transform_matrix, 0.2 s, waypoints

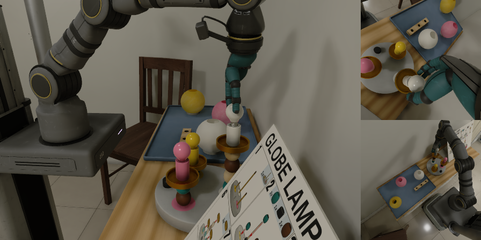R 523 -153 229, 2 -44 -90, -2 90 -44, 44, tips 12 11 104, 18 67 105, 4 68 105. Base. Camera 479 -659 410, -12 92 -38, 99 12 -3
matrix: -1.000 -0.023 0.018 0.523 -0.029 0.900 -0.436 -0.153 -0.006 -0.436 -0.900 0.229; gripper: 0.044; thumb: 0.012 0.011 0.104; index: 0.018 0.067 0.105; middle: 0.004 0.068 0.105
base: 0.000 0.000 0.000

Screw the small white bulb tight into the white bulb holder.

matrix: -0.940 -0.306 0.150 0.523 -0.341 0.847 -0.409 -0.154 -0.002 -0.436 -0.900 0.228; gripper: 0.043
